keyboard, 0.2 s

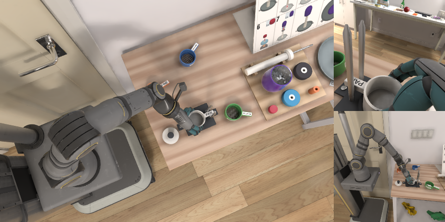R 106 980 133, 52 83 21, 38 -1 -93, 55, tips 13 6 104, 18 74 105, 4 74 105. Base. Camera 1819, 0 99 16, 100 0 0

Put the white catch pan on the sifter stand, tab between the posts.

> f1 x4 thumb -2 -12 1 index 0 8 0 middle 1 4 1
